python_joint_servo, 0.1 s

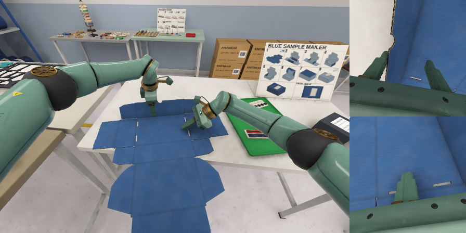R joints 82 12 -84 47 -78 74 -109, 604 16 818, -13 73 -68, 96 25 9, 0. L joints 103 17 -106 53 -110 89 -66, 668 176 866, 10 3 -99, -96 -25 -10, 72. Torso joints 248. Base. Head 7 44. Camera 185 11 1286, 71 9 -69, 13 -99 0
right.servo_j([1.432, 0.205, -1.464, 0.823, -1.369, 1.297, -1.896])
right.gripper.move(0.000)
left.servo_j([1.803, 0.299, -1.857, 0.927, -1.920, 1.555, -1.153])
left.gripper.move(0.072)
torso.move(0.248)
base.move(0.000, 0.000, 0.000)
head.move(0.126, 0.767)

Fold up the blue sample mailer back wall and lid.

right.servo_j([1.428, 0.198, -1.472, 0.812, -1.377, 1.294, -1.895])
left.servo_j([1.804, 0.297, -1.857, 0.922, -1.920, 1.555, -1.156])
left.gripper.move(0.099)
